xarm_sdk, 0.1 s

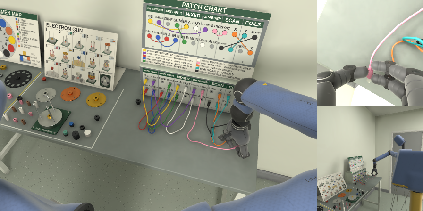R 678 -457 899, 10 -14 -99, 81 58 0, 5, tips 0 -15 159, 15 11 160, -15 13 160. Base. Camera 24 -310 1843, 63 19 -75, 29 -96 0
arm.set_servo_cartesian([678.1, -456.5, 898.9, 180.0, 9.7, 125.6])
arm.set_gripper_position(27)
arm.move_thumb(0.0, -15.0, 158.6)
arm.move_index(15.2, 11.0, 160.0)
arm.move_middle(-15.2, 13.4, 160.4)
base.move(0.0, 0.0, 0.0)

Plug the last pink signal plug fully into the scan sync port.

arm.set_servo_cartesian([651.6, -429.3, 927.4, 180.6, 8.7, 134.2])
arm.set_gripper_position(0)
arm.move_thumb(0.0, -10.4, 156.4)
arm.move_index(15.2, 8.1, 158.7)
arm.move_middle(-15.2, 8.5, 157.5)
base.move(0.3, 0.0, 0.0)
